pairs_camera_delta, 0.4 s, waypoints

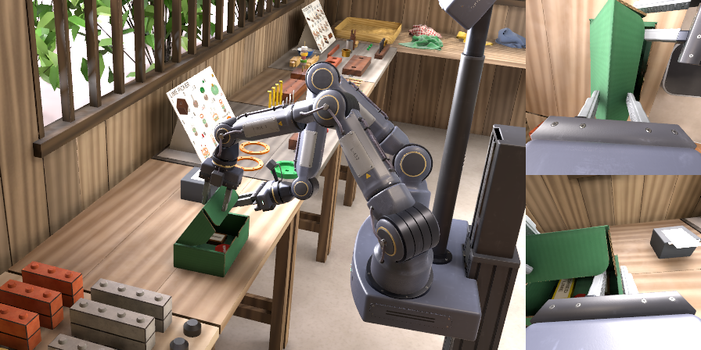R -79 79 1960, -90 20 39, 30 -37 88, 26. L -135 79 1833, -22 86 45, 94 31 -15, 49. Base. Camera 1030, 6 -90 -42

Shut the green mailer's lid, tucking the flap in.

R: position x=+26 y=-6 z=-11 | L: position x=-1 y=+3 z=+1 rotation rx=+0.0 ry=+0.0 rz=-0.1 grip=-2 | base forward=+0 left=+0 turn_left=+0.0
